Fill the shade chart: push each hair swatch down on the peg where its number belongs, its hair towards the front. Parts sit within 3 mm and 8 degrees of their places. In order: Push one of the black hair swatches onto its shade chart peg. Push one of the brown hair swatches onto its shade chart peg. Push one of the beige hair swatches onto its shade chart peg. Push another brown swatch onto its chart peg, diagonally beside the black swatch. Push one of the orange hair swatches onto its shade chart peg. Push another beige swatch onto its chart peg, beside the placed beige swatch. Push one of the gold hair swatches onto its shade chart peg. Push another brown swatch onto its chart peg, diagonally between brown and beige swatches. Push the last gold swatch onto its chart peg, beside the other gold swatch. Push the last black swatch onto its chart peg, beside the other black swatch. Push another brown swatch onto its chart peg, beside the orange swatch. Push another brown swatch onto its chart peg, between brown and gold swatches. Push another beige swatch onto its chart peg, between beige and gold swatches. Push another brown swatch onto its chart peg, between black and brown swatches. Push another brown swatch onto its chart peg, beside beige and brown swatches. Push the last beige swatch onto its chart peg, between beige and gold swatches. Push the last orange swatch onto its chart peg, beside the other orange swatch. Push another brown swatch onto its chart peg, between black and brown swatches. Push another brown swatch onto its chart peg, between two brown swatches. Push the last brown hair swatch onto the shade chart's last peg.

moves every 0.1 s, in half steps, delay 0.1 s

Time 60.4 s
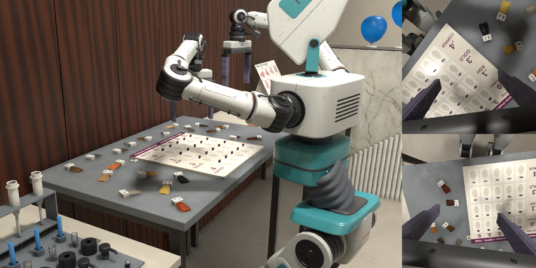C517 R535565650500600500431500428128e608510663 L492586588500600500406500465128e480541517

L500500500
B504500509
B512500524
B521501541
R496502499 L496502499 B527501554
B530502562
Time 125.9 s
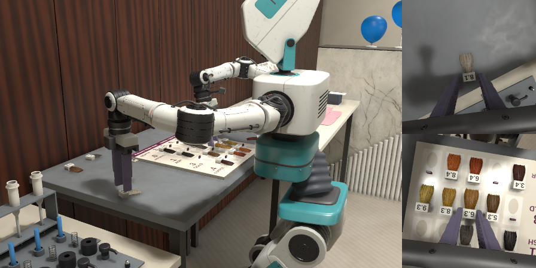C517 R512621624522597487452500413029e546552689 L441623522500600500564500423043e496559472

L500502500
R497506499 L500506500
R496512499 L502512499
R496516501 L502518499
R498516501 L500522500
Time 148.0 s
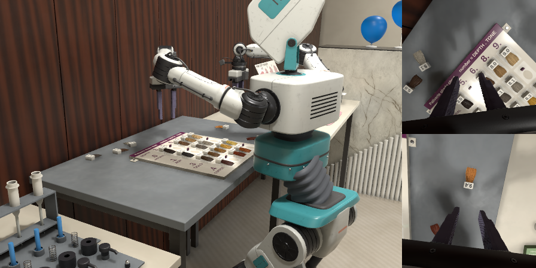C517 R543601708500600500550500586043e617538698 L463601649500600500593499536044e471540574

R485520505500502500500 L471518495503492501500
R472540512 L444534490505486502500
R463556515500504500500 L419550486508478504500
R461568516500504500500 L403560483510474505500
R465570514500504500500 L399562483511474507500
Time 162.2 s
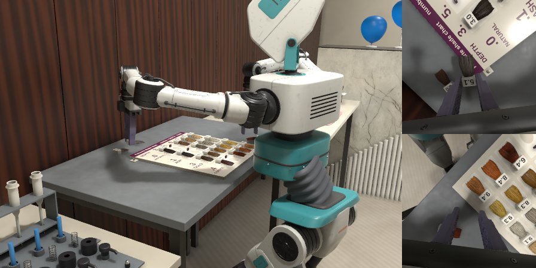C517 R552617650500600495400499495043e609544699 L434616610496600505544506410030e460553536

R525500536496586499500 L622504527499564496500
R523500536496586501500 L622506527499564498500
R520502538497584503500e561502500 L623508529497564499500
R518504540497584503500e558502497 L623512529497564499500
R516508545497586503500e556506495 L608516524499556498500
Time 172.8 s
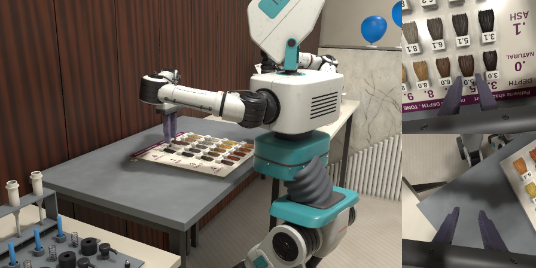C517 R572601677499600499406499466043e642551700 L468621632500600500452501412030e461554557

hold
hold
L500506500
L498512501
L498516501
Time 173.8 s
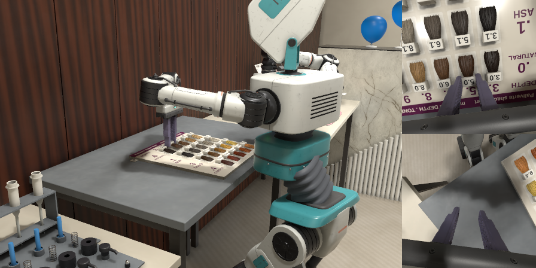C517 R572601678500600500406500467043e643550699 L468625632500600501452501412030e461555557

hold
hold
L500510500
L500500500
L500498500
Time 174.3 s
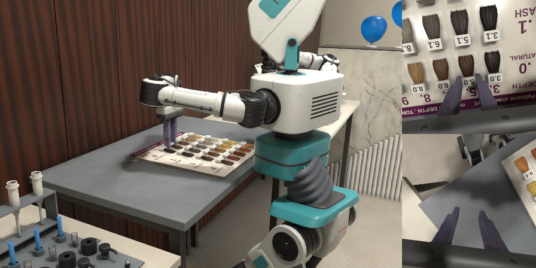C517 R572601678500600500406500467043e643550699 L468626632500600500452500412030e461556558

hold
hold
hold
L500498500500500500514
hold
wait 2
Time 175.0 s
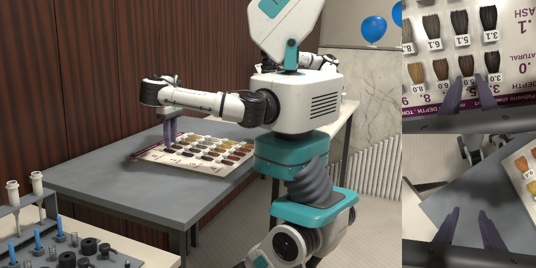C517 R572601678500600500406500467043e643550699 L468626632500600500452500412030e461556558

L500496500
L500480500
L499464498e503478497
L499464485500498500500
L500474470500496500517
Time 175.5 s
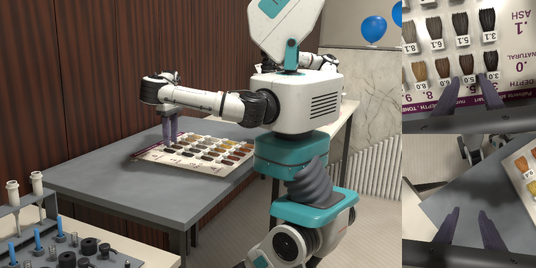C517 R572601678500600500406500467043e643550699 L468622632500600500452500412044e462553557

L499480443500492500500
L498482416500490500500
L497488399500486500500
L498492392499486498500
L498486392497486499500
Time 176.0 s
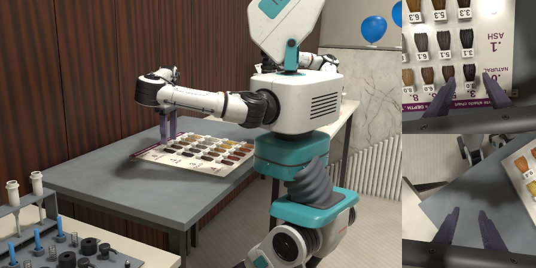C517 R572601678500600500406500467043e643550699 L467616614499600501460500409061e460552539

L499476394497486499500
L499470394497486499500
L498464392497486499500
L496462393497486499500
L498464397497486499500
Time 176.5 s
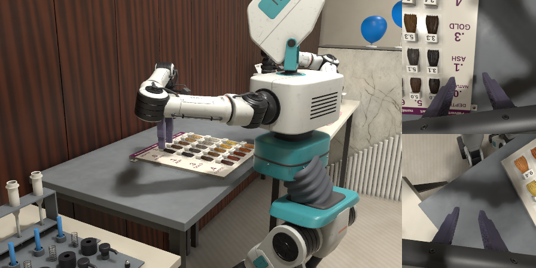C517 R572601678500600500406500467043e643550699 L467610588500600501471500404061e466556511

L499468411498488501500
L499474430498490501500
L498482452497494499500
L498490471
L500496487499498498500
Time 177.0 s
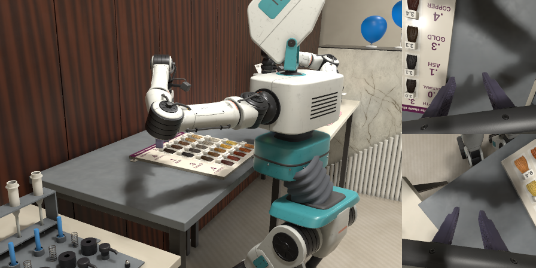C517 R572601678500600500406500467043e643550699 L467602564499600501482501402061e476562494

hold
hold
L500500500498500501500
hold
hold
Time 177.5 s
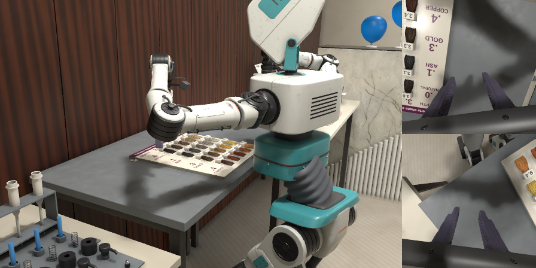C517 R572601678500600500406500467043e643550699 L467601561500600500483500401061e477562493

hold
hold
hold
hold
hold
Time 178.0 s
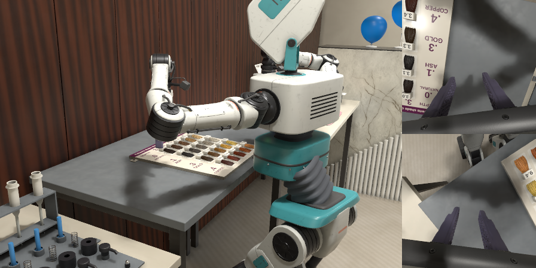C517 R572601678500600500406500467043e643550699 L467601561500600500483500401061e476562493

hold
hold
hold
hold
hold
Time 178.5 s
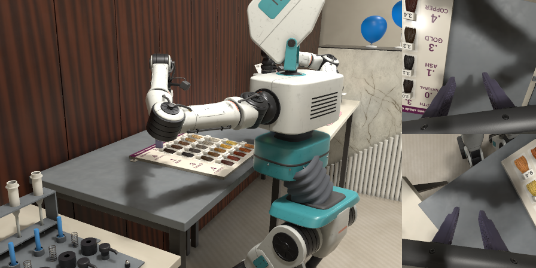C517 R572601678500600500406500467043e643550699 L467601561500600500483500401061e476562493

done
